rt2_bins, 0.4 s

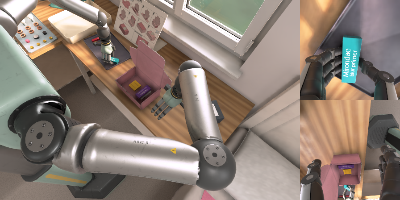R 483 -264 980, -2 21 -98, -100 0 2, 126, tips 0 -76 145, 23 74 147, 0 74 147, -23 74 147. L 538 309 802, 0 0 -100, 88 47 0, 31, tips 0 25 145, 23 -23 147, 0 -23 146, -23 -23 147. Base. Camera 148 -462 1696, 36 33 -87, 72 -69 3

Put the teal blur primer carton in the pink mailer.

0 128 128 128 128 128 128 0 128 128 128 128 128 128 128 128 128 128 128 128 127 126 165 128 128 131 226 128 125 127 128 129 128 128 130 128 128 130 127 128 128 128
